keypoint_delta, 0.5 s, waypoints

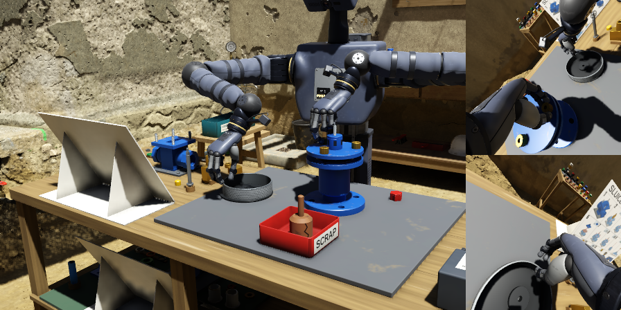R -43 459 1373, 0 100 -1, -84 0 -55, 22, tips 15 29 124, 24 65 125, 6 65 125, -10 40 66, -22 39 60. L 235 343 1342, -1 100 -1, 86 1 51, 18, tips 15 -29 125, 24 -62 126, 6 -62 125, -10 -40 66, -21 -39 60. Camera 536, -1 27 96, 100 5 0

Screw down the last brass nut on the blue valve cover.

R500500500504500502497500497t501499500i500500500m500500500r500500500l500500500 L500501500489499483513499518t501490497i498507498m500503499r500500495l501499495
